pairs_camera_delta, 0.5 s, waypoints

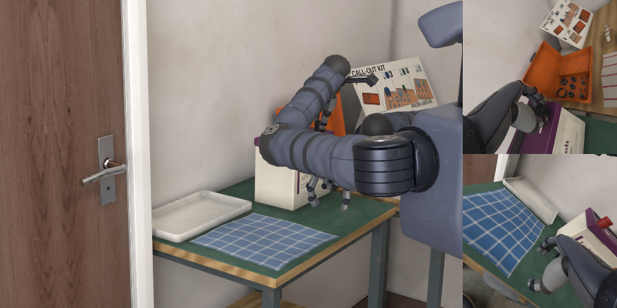R 236 119 1851, 0 96 27, -86 -14 50, 60, tips 15 9 124, 23 84 125, 6 84 126, -10 41 66, -21 40 59. L 242 -83 2070, -12 88 45, 5 46 -89, 20, tips 14 -30 123, 24 -64 125, 6 -67 125, -10 -43 56, -22 -42 51. Base. Camera 687, 0 -96 -27

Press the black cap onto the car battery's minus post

R: position x=+0 y=+0 z=+0 grip=-1 thumb thumb_x=+0 thumb_y=+0 thumb_z=+0 index index_x=+0 index_y=+0 index_z=+0 middle middle_x=+0 middle_y=+0 middle_z=+0 little little_x=+0 little_y=+0 little_z=-1 | L: position x=+0 y=+2 z=+1 grip=+14 thumb thumb_x=+1 thumb_y=+8 thumb_z=+0 index index_x=+0 index_y=-7 index_z=+0 middle middle_x=+0 middle_y=-5 middle_z=+0 ring ring_x=+0 ring_y=+2 ring_z=+2 little little_x=+1 little_y=+1 little_z=+0 | base forward=+0 left=+0 turn_left=+0.0
